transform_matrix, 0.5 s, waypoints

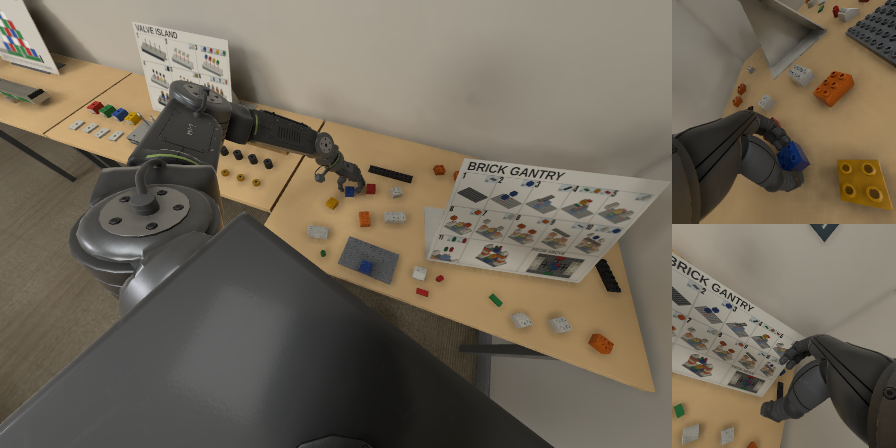R 513 -309 1125, 0 0 -100, 99 17 0, 54, tips 13 6 105, 20 72 105, 6 73 105, -9 34 55, -18 33 50. L 507 288 801, 0 -1 -100, -57 82 -1, 38, tips 13 -14 105, 20 -65 106, 5 -64 105, -8 -34 55, -18 -33 50. Base. Camera 105 40 1417, 38 29 -88, 61 -79 0
right matrix: -0.171 0.985 -0.001 0.513 0.985 0.171 0.000 -0.309 0.000 -0.001 -1.000 1.125; gripper: 0.054; thumb: 0.013 0.006 0.105; index: 0.020 0.072 0.105; middle: 0.006 0.073 0.105; ring: -0.009 0.034 0.055; little: -0.018 0.033 0.050
left matrix: -0.819 -0.573 0.001 0.507 -0.573 0.819 -0.007 0.288 0.003 -0.006 -1.000 0.801; gripper: 0.038; thumb: 0.013 -0.014 0.105; index: 0.020 -0.065 0.106; middle: 0.005 -0.064 0.105; ring: -0.008 -0.034 0.055; little: -0.018 -0.033 0.050
base: 0.000 0.000 0.000

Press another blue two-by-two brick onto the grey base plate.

right matrix: -0.171 0.985 -0.001 0.513 0.985 0.171 0.000 -0.309 0.000 -0.001 -1.000 1.126; thumb: 0.013 0.005 0.105; little: -0.017 0.033 0.050
left matrix: -0.819 -0.574 0.002 0.506 -0.574 0.819 -0.006 0.288 0.002 -0.006 -1.000 0.799; gripper: 0.014; thumb: 0.012 -0.017 0.105; index: 0.020 -0.054 0.106; middle: 0.005 -0.058 0.105
